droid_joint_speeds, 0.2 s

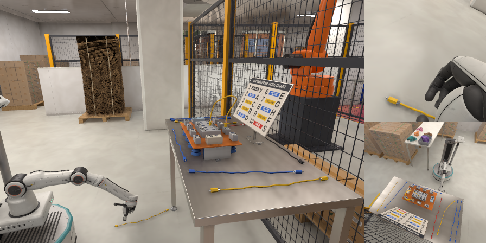R joints 3 83 51 -116 -76 93, 677 109 116, -22 2 -98, 10 99 0, 17, tips 24 40 155, 24 93 156, 9 62 105, -14 57 94, -30 56 85. Torso joints 26. Base. Camera 686 -1471 1368, 29 91 -28, 95 -31 -1

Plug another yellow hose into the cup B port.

[-0.17, 0.26, -0.02, -0.01, 0.13, -0.22, 0.88, 0.000, 0.000, 0.000, 0.000, 0.000, 0.000, 0.000, 0.000, 0.000, 0.000, 0.000, 0.000, 0.000, 0.000, 0.000, 0.000, 0.000, 0.000, 0.00]
